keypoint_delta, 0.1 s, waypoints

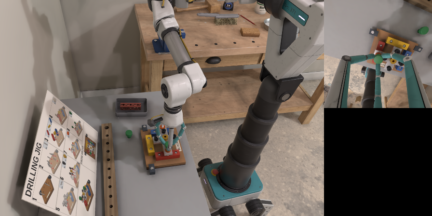R 69 840 624, 0 100 0, 1 0 100, 24, tips 0 -17 199, 16 10 199, -17 10 199. Camera 944, 4 72 70, 100 -5 0

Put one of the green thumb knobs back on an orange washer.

R500500500488500518512500482t500513496i483490494m517490494
